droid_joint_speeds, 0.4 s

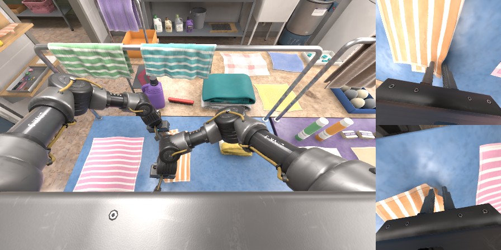R joints 58 -13 -114 87 -55 -32 3, 276 136 883, 0 26 -97, 1 97 26, 20. L joints 74 18 -122 80 -41 -7 -29, 516 139 884, 5 -18 -98, 2 98 -18, 20. Torso joints 944. Base. Head 0 58. Camera 119 0 1625, 53 0 -85, 0 -100 0

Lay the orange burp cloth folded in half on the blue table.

[0.00, -0.12, 0.04, -0.11, -0.06, 0.04, 0.03, 0.82, 0.00, 0.10, 0.02, 0.07, 0.02, -0.04, 0.06, 0.82, 0.000, 0.000, 0.000, 0.000, 0.00, 0.00]
